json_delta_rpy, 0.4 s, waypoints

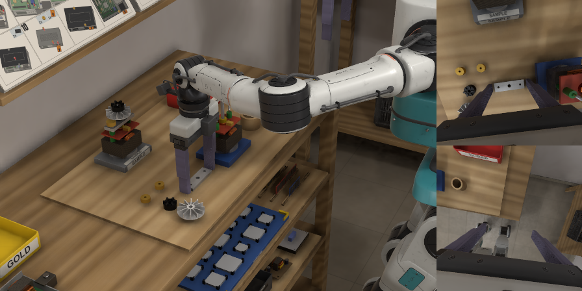R 355 -153 205, 0 0 -100, 0 -100 0, 128. L 484 363 22, 0 0 -100, -4 -100 0, 95. Base. Camera -198 1517 955, 40 -74 -54, -89 -46 -3

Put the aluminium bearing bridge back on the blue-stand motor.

{"right": {"position": {"x": 0.1, "y": 0.2, "z": -0.1}}, "left": {"rotation": {"roll": 0.0, "pitch": -0.1, "yaw": 0.0}, "grip": 0.55}, "base": {"forward": 0.1, "left": 0.0, "turn_left": 0.0}}
